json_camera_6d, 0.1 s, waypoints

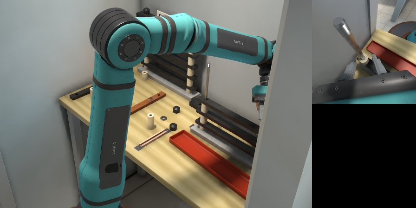R 355 66 1242, -3 99 -13, -100 -3 2, 46. Camera 945, 0 -82 -57
{"arm": {"position": [0.355, 0.066, 1.242], "rotation": [-0.020, -0.126, -0.992, -0.999, -0.029, 0.024], "gripper": 0.046}}

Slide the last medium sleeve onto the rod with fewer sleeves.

{"arm": {"position": [0.336, 0.001, 1.242], "rotation": [0.078, -0.104, -0.992, -0.995, 0.052, -0.084], "gripper": 0.046}}
